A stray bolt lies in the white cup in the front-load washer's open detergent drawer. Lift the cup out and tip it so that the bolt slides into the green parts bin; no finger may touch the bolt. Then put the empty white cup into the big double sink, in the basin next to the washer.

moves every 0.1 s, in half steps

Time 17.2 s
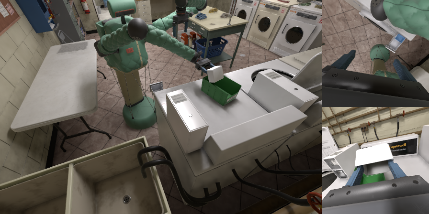C547 R586651473552511416415500447070e459574478 L531610547500600500423500437110e584583656

R396490463517504511500
R394494464517504511500
R394500466517506511500
R390506466517506511500
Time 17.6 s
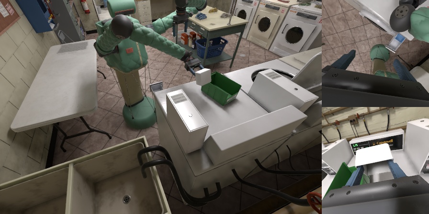C547 R564650465548525416413500450070e441566466 L531610547500600500423500437110e584583656

R392510466517506509500
R393512468517506509500
R391514468517504509500
R392514466517504509500
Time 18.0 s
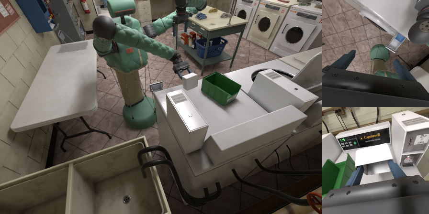C547 R538653457543540419412500453070e421563455 L531610547500600500423500437110e584583656

R392516466517506511500
R390518466519506511500e411504461
R392518464519504509500e406506464
R396516463517504509500
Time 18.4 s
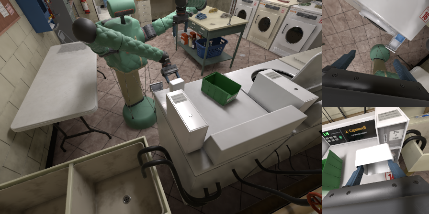C547 R518657451538552424410500455070e399562446 L531610547500600500423500437110e584584657

R395518460517506509500
R397514459517506509500
R397514457517504509500e394518476
R399514455517504507500e393518482
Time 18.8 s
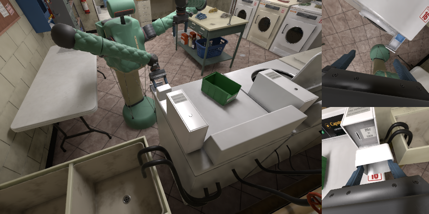C547 R493662440531565431409500459070e374565440 L531610547500600500423500437110e584584657

R398510453517504507500
R400510451517506509500
R401508447517506509500e394530495
R403506441517504509500e395530501
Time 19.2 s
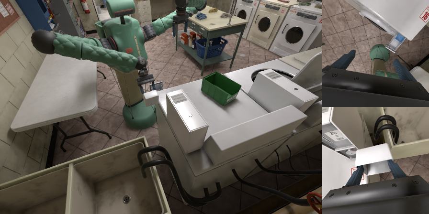C547 R471664429525575439408500462070e347570439 L531610547500600500423500437110e584584657

R410506440517504507500e394556495
R412508437517504507500e387598483
R415510431515504506500e393624482
R420510426515504506500e411622489
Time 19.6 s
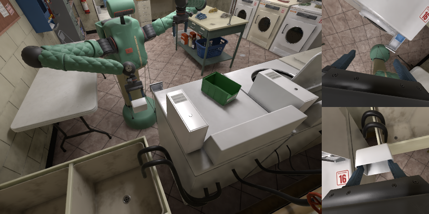C547 R453666415520584449407500464070e321589437 L531610547500600500423500437110e584584657

R425514420515504506500e430596498
R433516419515504506500e453558503
R441520417515506506500e471532504
R450522416515504506500e490520501
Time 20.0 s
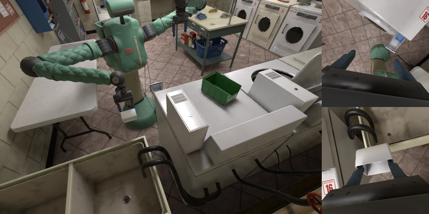C547 R439671396514590459405500467070e307604439 L531610546500600500423500437110e584584657

R456526411515504506500e505516495
R463530410515504506500e514512490
R469536411513504506500e529508484
R473540409514504504500e535510481
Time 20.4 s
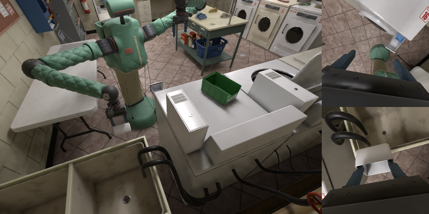C547 R431679376509595470405500470070e307607438 L531610546500600500423500437110e584584657

R479544410516504504500e548508477
R482548413516504504500e559508472
R486552417513504506500
R489556422513504506500
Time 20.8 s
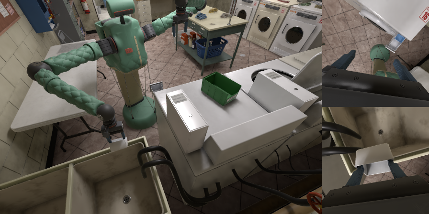C547 R427691357505598482404500473070e316609433 L531610546500600500423500437110e584584657

R493566424516504504500
R496572429516504504500
R497580439514504504500
R499586449514504504500e595544469
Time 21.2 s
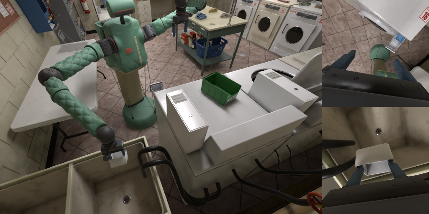C547 R426709341502600494403500476070e331616427 L531610546500600500423500437110e584584657

R502592460514504504500
R505594468510502503500
R506600473506502503500
R505598477504502503500
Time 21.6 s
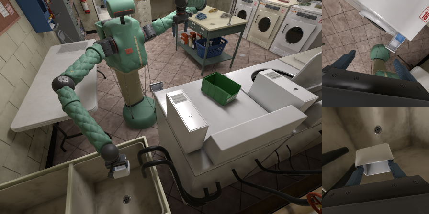C547 R426727334500600501403500477070e346628423 L531610546500600500423500437110e584584657

R509602477
R509600477e586578494
R509590479e585574498
R509574483
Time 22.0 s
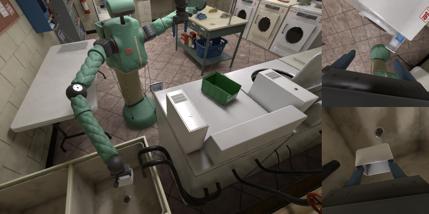C547 R429752328499600503403500478070e360642422 L531610546500600500423500437110e584584657

R506554489
R503528494
R502508500
hold
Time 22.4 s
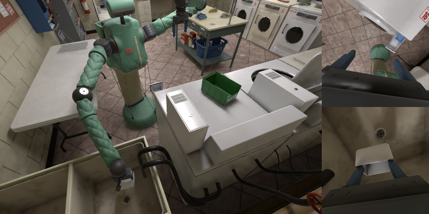C547 R429759327499600502403500478070e366649422 L531610546500600500423500437110e584584657

hold
hold
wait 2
R499494504
R501492504
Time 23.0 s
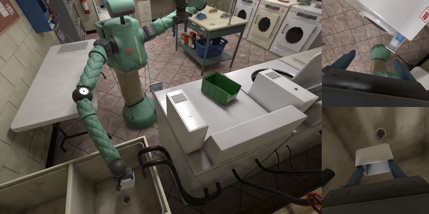C547 R430759327499600502403500478070e366649422 L531610546500600500423500437110e584584657

hold
hold
hold
R497500504
R497518504
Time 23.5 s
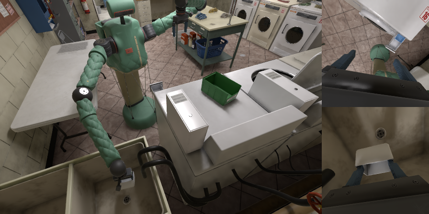C547 R429759327499600502403500478070e366649422 L531610546500600500423500437110e584584657

R498550502502500500500e559554511
R498576502e581568514
R502584502e586578521
R502568502e577574523
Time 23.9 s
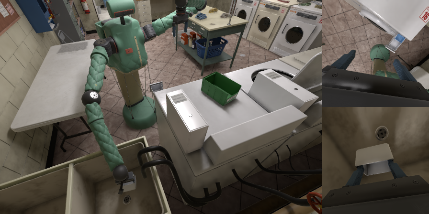C547 R429774327499600503403500478070e376658424 L531610546500600500423500437110e584584657

R501550506498498500500e562564521
R499520504
R499498504498500500500
hold
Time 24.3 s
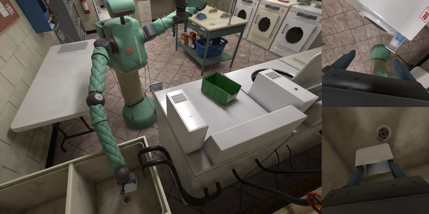C547 R430781327499600503403500477070e381663425 L531610547500600500423500437110e584584657

hold
hold
R497496504500500500490
R497496504500500500490
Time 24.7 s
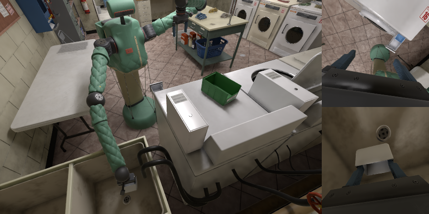C547 R430781327499600503403500477067e381663425 L531610546500600500423500437110e584584657

R499494504500500500490
R499494504498500500493
hold
R497494504500500500500
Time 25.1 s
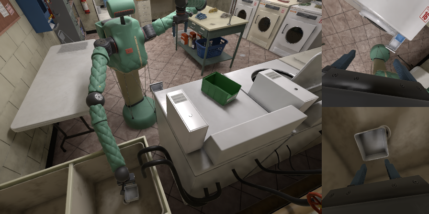C547 R430781327500600502403500477053e380663425 L531610546500600500423500437110e584584657

R499486504
R499472504
R497448506500500500540e484494498
R497420506500500500540e467476493
